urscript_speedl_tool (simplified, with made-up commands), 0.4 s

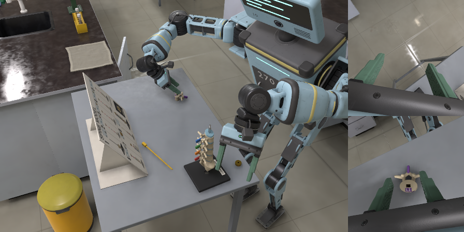R -7 989 1283, 66 74 8, 12 0 -99, 50. L 149 729 568, -23 87 -45, -90 -1 44, 78. Base. Camera 1057, -2 67 74, 100 2 0

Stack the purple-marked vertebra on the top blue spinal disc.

right: speedl(in_tool([-0.023, -0.006, 0.026, 0.00, 0.00, 0.00]), a=5)
right: rq_move(140)
left: speedl(in_tool([0.000, 0.000, 0.000, 0.00, 0.00, 0.00]), a=5)
left: rq_move(73)
set_base([0.000, 0.000, 0.000])
